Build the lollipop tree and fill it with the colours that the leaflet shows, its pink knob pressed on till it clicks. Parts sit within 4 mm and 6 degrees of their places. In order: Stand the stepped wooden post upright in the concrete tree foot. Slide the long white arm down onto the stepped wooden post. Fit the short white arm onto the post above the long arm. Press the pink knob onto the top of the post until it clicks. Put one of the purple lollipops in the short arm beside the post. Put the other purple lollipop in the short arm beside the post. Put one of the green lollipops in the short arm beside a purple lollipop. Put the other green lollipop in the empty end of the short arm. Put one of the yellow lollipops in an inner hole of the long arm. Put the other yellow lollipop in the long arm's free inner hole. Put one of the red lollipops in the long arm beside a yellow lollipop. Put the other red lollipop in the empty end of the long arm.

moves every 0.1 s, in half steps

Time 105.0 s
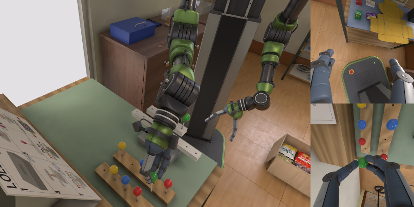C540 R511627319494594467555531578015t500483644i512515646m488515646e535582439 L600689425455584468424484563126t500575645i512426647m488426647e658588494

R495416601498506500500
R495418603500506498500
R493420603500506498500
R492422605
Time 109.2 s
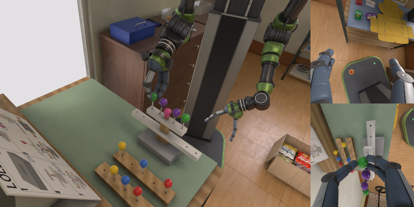C540 R510613387491593466563532571021t500480645i512518647m488518646e543596498 L600689425455584468424484563126t500575645i512426647m488426647e658588494

Rt500492500i500510500m500509500
Ri500508500
Rt500495500
hold
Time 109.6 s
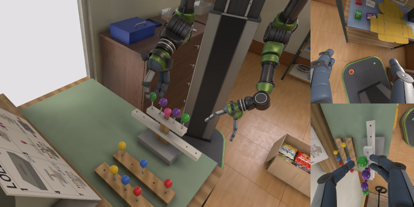C540 R510613387491593466563532571035t500473645i512525647m488525647e543596498 L600689425455584468424484563126t500575645i512426647m488426647e658588494

hold
R501486502
R501470502
R502450500
R500440500500502500500
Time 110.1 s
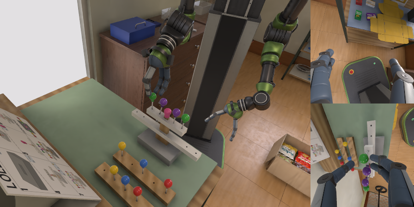C540 R510610387491593466563532571036t500473645i512526647m488526647e542596497 L600689425455583468424484563126t500575645i512426647m488426647e658588494

R495434495499508498500
R488432489500516492500
R479456475501524488500
R468488460501528486500
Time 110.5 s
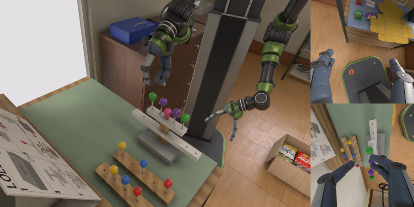C540 R508597385492594466570530565036t500473645i512526647m488526647e540596487 L600689425455583468424484563126t500575645i512426647m488426647e658588494

R461526448502532484500
R455552445500536484500
R455568445500538482500
R457576447500540482500
